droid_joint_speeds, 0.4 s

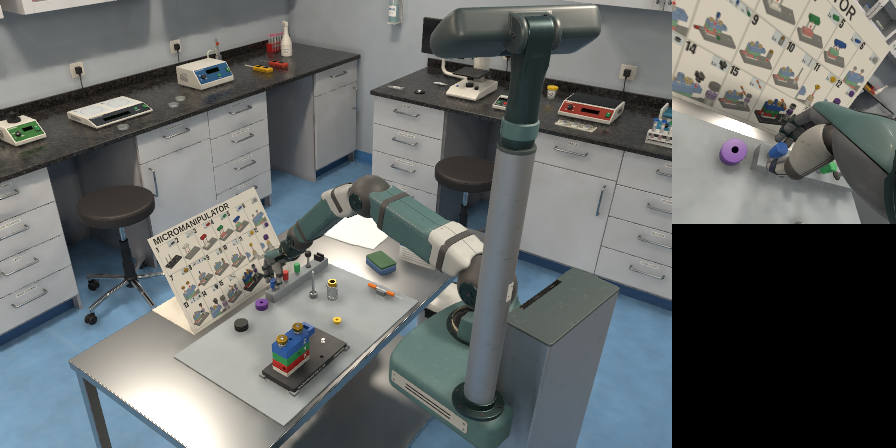R joints 2 73 63 6 9, 788 -6 72, 2 9 -100, 99 -15 1, 27, tips 15 26 125, 24 68 125, 6 68 125. Torso joints 840. Base. Camera -471 875 1125, 65 -58 -49, -67 -74 0

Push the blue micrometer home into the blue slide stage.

[0.00, 0.00, 0.00, 0.00, 0.00, 0.88, 0.000, 0.013, 0.000, 0.000, -0.013, 0.000, 0.000, -0.014, 0.000, 0.000, 0.000, 0.000, 0.000]
